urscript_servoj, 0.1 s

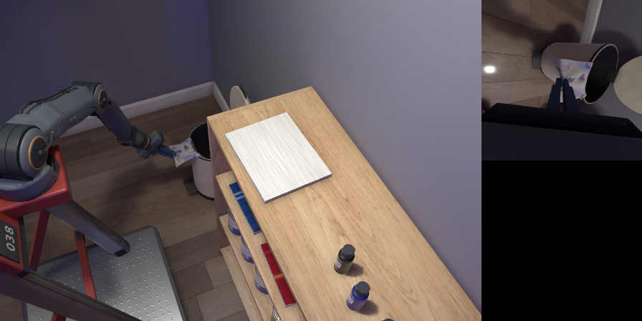R joints -62 112 48 -92 32 57, 467 492 344, 61 2 -79, 79 2 61, 7. Torso joints 658. Camera 290 -783 1914, 23 57 -79, 93 -38 0
servoj([-1.0756, 1.9585, 0.8381, -1.6087, 0.5612, 0.9905])
rq_move(241)
set_torso([0.658])

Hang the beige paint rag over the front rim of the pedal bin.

servoj([-1.0781, 1.9839, 0.8046, -1.6058, 0.5662, 0.9862])
rq_move(244)
